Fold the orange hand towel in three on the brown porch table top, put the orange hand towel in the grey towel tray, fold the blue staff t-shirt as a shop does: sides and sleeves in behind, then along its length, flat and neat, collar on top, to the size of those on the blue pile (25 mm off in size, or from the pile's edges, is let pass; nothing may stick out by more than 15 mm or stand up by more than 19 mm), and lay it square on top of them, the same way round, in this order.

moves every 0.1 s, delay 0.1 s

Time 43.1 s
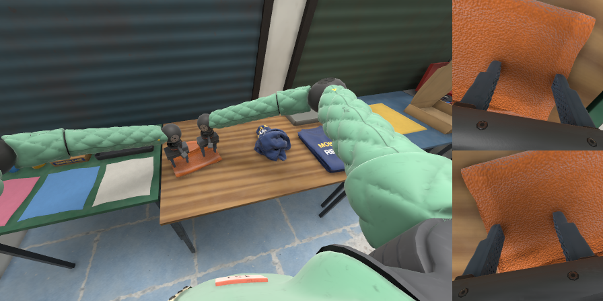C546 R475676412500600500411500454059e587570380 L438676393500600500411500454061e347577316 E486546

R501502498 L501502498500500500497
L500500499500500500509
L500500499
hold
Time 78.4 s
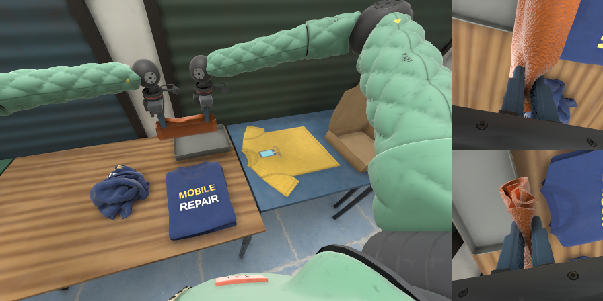C546 R477612406500600500524500403010e595522374 L432611394500600500524500403009e338544309 E486546

hold
hold
hold
hold
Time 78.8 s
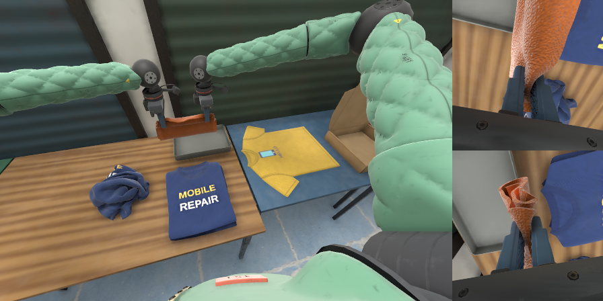C546 R478612406500600500524500403010e596522374 L432611394500600500524500403009e339544309 E486546

hold
hold
hold
R502505515502500500500 L502505516502500501500
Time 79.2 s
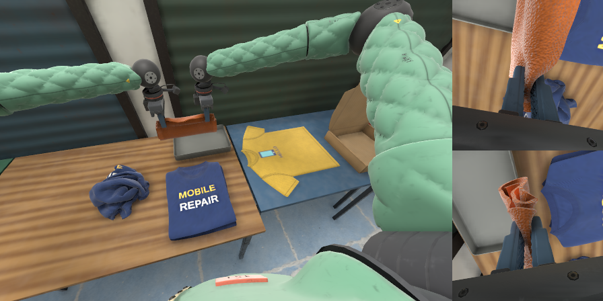C546 R478612406500600500524500403010e596522374 L432611395500600500524500403009e339544309 E486546

R504512532504500501500 L503512533504500501500
R505516540505500502500e492515506 L505516540505500501500
R505515541506500502500 L505516540506500501500
R505513538506500501500 L504514538506500502500
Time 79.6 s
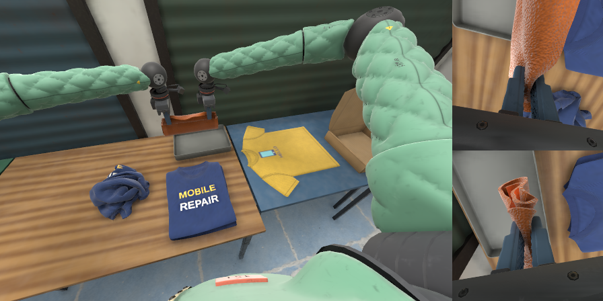C546 R479618421498600505525506403010e595525375 L434617409499600505524506403009e344547315 E486546

R504513537506500501500 L504513537506500502500
R504512537507500502500e488514506 L504513538506500502500
R504513538507500502500 L504514539507500501500
R504513538506500501500 L503514538507500501500
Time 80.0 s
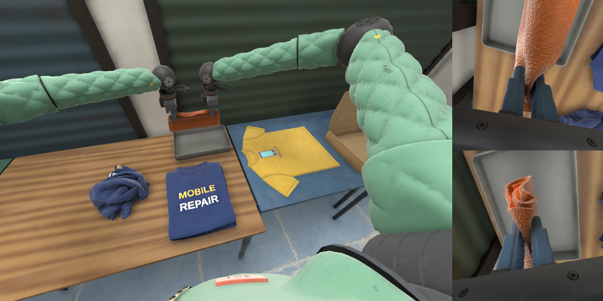C546 R481625440496599515524515404010e592531377 L436625428496599514524515404009e355552325 E486546

R503515536506500501500 L503516537506500501500e527514521
R500519527505500501500 L500521528505499501500
R498523516504500501500e482521507 L498524516505499501500
R497526510504500501500e482523507 L497526511504500501500
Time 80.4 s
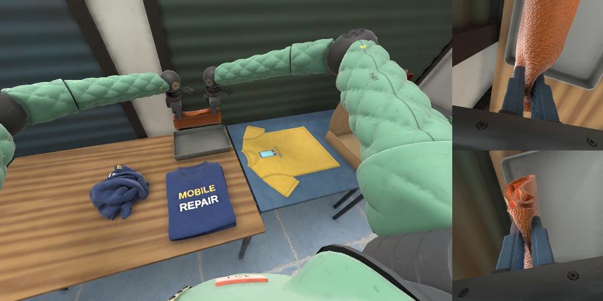C546 R482633451495598520524520405010e589536378 L436633440495598520525520405009e361555329 E486546

R496525510e482522506 L495526510503500501500
R496526510503500501500 L496526510503500501500
R497526510503500501500 L496527509503500501500
R499525503 L499526503
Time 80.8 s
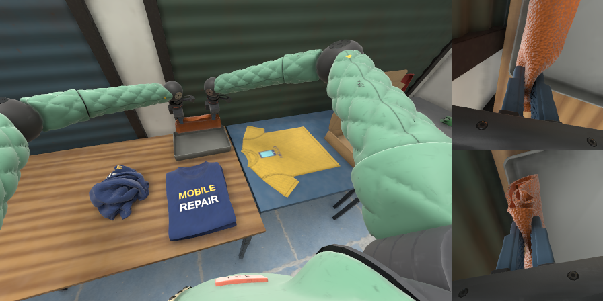C546 R480647457494597524524524406010e584545381 L435647445494597523524524406009e365563332 E486546

R501522496 L501522496
R502518488e492513502 L502518489
R503515484e493511502 L503514485
R503512484 L503513483501500500500
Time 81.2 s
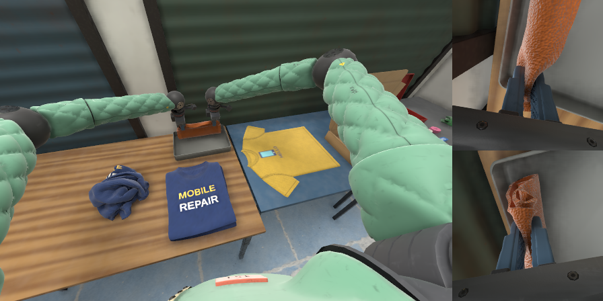C547 R481656453493597524524525406010e584548381 L436656442494597524524525406009e365567331 E486546

R504514483 L504515483
R504515483500500499500 L504516483500500500500
R504516483498500499500 L504516483498500500500
R504515484497500499500 L503515484497500499500
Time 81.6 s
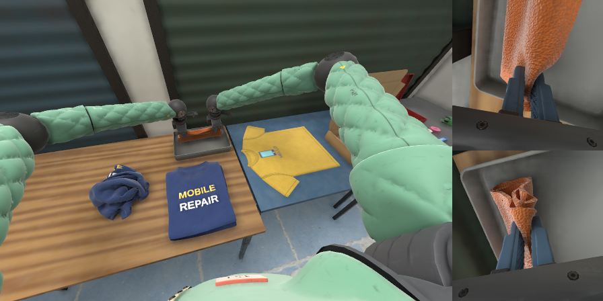C546 R482663447494597523524524406010e586550381 L437663436494597524524524406009e363570330 E486546

R505515484497500499500 L503514484497500499500
R504514484496500499500 L503513485496500499500
R502511487495500499500e490512502 L503512487494500499500
R502510489494500498500 L502511488494500498500
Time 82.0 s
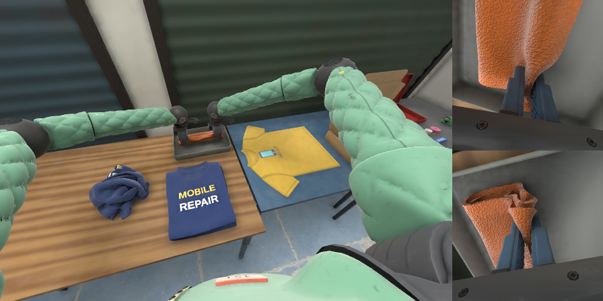C546 R484671441495599516524517404009e587555381 L439671429495599516524517404009e363575329 E486546

R502510489493500498500 L502510489494500498500
R501507492 L501506493495500499500
L501501497
hold
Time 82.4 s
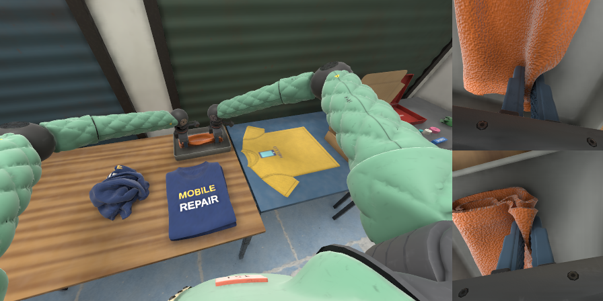C546 R485674438497599510524511404009e586557381 L440674426497599510525511404009e363577329 E486546

hold
hold
hold
R500498499499500499500 L499499499
R499498498 L498499498
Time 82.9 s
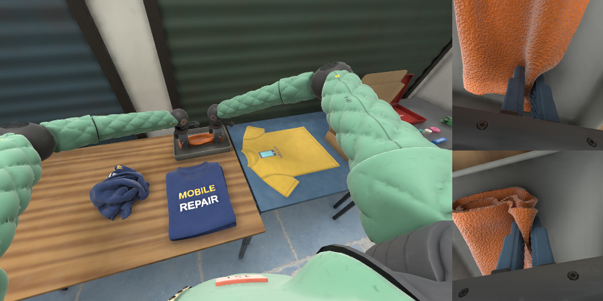C546 R485674438497599510524511404009e586557381 L440674427497599510525511404009e363577329 E486546

R499498498
hold
hold
R500501499499500500500 L500501499499500499500
R500503498498500500500 L500503498498500499500
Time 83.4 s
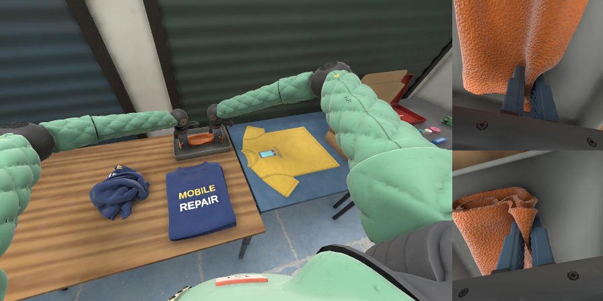C546 R485674438498599510524510404009e585558381 L439674426497599510525511404009e363577329 E486546

R500504498497500499500 L500505498497500499500
R500504498 L499504499497500500500
R500503498 L499503499
R500501499499499500500
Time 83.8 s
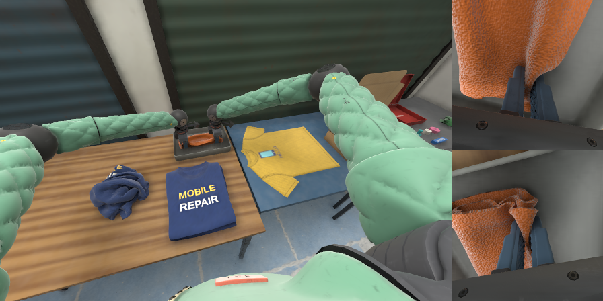C546 R485676438498600507524507403009e584559381 L439676426498600507525508403009e364578329 E486546

R500501499
hold
hold
R500501498500500500510 L500501498500500499510
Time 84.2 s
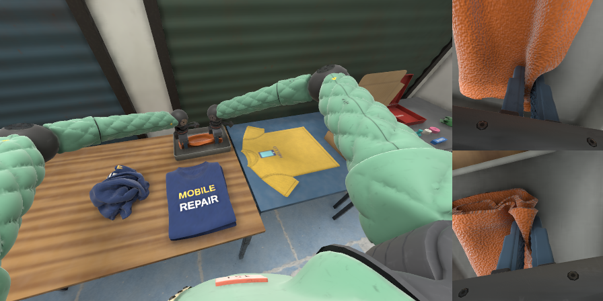C546 R485676438498600507525507403009e584559382 L439676427498600507525507403009e364578330 E486546

R501501497500500500512 L500501497500500499512
R501501495 L500501495
R501500495500500499507 L501501494499500500516
R502500494 L501500494
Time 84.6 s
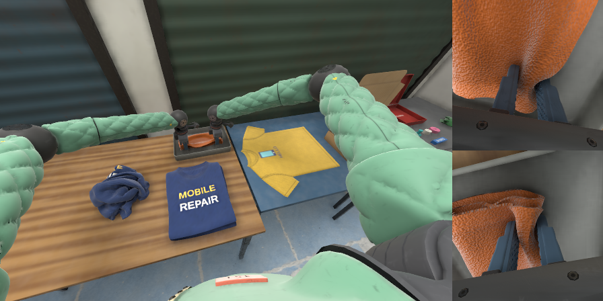C546 R485676437498600507525507403028e585559381 L439676425498600507525507403029e364579329 E486546

R502500494500500500507 L501499495500500500507
R502500494 L501499494
R501500494500500500508 L501499495500500500508
R501500494 L501500495
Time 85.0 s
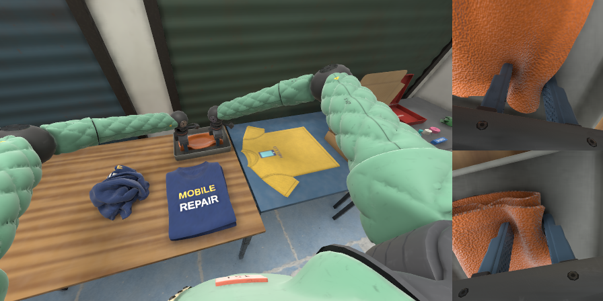C546 R485676435498600507525508404044e586559381 L440676423498600507525507403044e363578328 E486546

R501499494499501499507 L501499495500500500507
R501500494 L501499494
R501500494500500500507 L501499495499500500507
R501500494e494503501 L501499495
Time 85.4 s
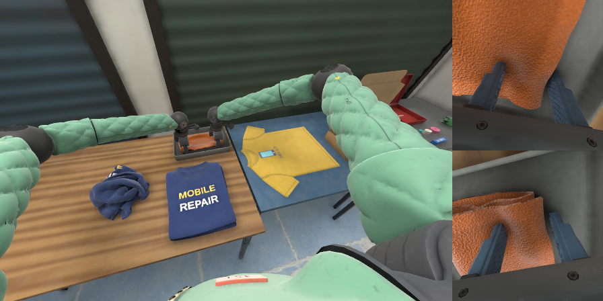C546 R486676433498600507524507403058e587559381 L440677422498600507525507403058e362578328 E486546

R501499495e494504501 L501499495
Re493507501 L501499496e506503504
R500496498 L500496498e506501504
R500487498 L500487499e504498503
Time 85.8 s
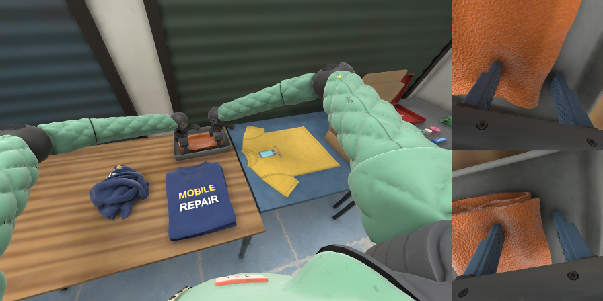C546 R486676432498600507525507403058e587557381 L441676420498600507525507403058e362577328 E486546

R500477498500500500503 L500478499500500500503e502495502
R500472499 L500472498500500500503e501492502
R500470498499500500500 L500470497e501491502
R502468490498500499500 L502468491498500499500e499489501
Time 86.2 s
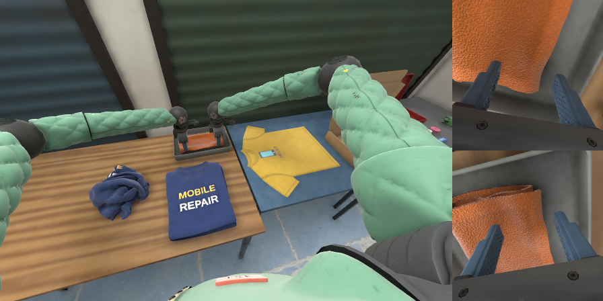C546 R486665432498600507525507403061e590551380 L441665420498600507525507403061e359571327 E486546

R504466483496500499500 L504467483496500499500
R505465480496500499500 L504466480496500499500
R505467480496500499500e504487498 L505467480496500499500
R503479488497500499500e498494500 L503479487497500499500
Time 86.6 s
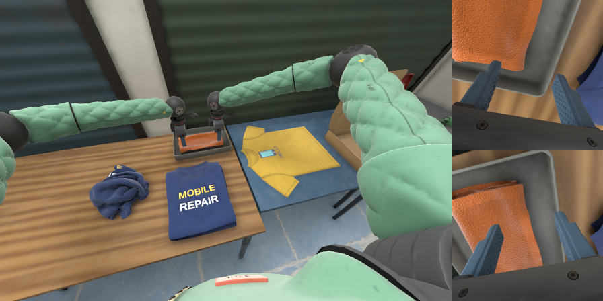C546 R488652425499600502525502403061e595545378 L442652413499600502525502403061e356565325 E486546

R500493495
hold
R499499500 L500499500
hold
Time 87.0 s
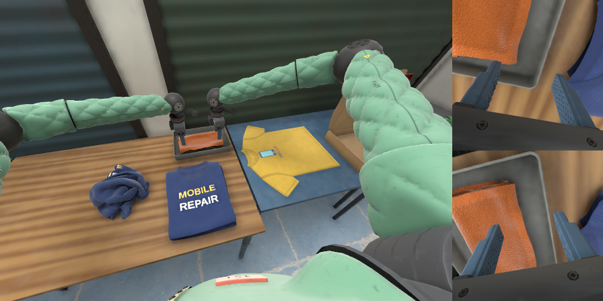C546 R489649423500600500525500403061e596542378 L443649412500600500525500403061e355563325 E486546

hold
R500497497 L500497497
L500497498
hold
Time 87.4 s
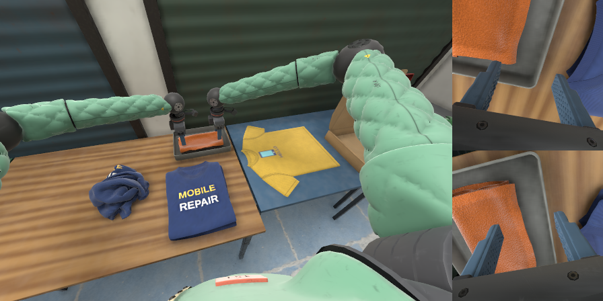C546 R489649423500600500525500403061e596542378 L443649411500600500525500403061e355563325 E486546

hold
hold
hold
R504488492500505500500 L494486490500505500500
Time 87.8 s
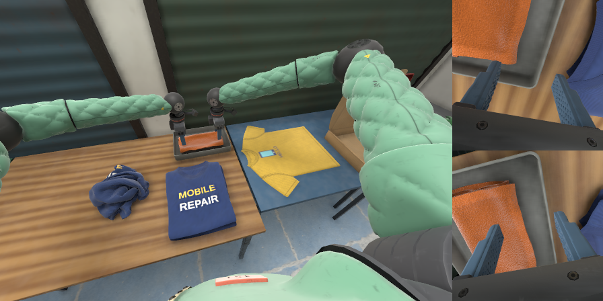C546 R489649423500600500525500403061e596542378 L443649412500600500525500403061e355563325 E486546

R508478485500509500500 L488474483500510500500
R510474483500511500500 L486468480500511500500
R510476483500511500500e508490496 L487470479500511500500
R509476484500511499500 L486471481500511500500
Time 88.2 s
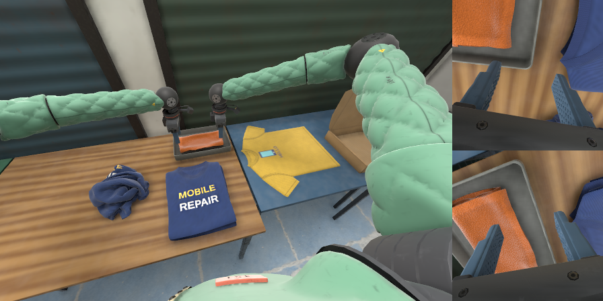C546 R492640418499600500511500401061e602538375 L439638405500600500511500401061e349558320 E486546

R509477485500512499500 L486471482500511500500
R509478485500511500500 L486472482500511500500
R510478484500511500500 L487473482499511500500
R511485480499513500500 L488478480499512500500
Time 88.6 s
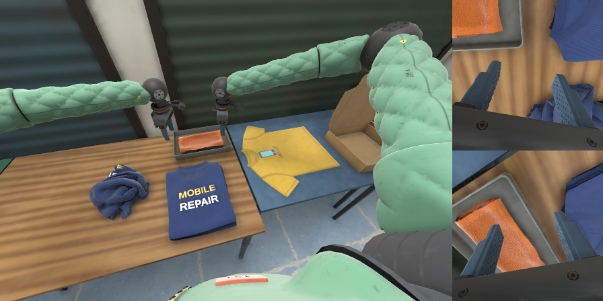C546 R497630410500600501492501400061e610531371 L432625396500600500492500400061e340551311 E486546

R511494475499515500500e508497496 L489484479500511500500
R511498474500516500500e508497496 L489487478500511500500
R510499474500516500503e506500497 L489488478500511500500
R511500474500516499500 L489488479500511500500
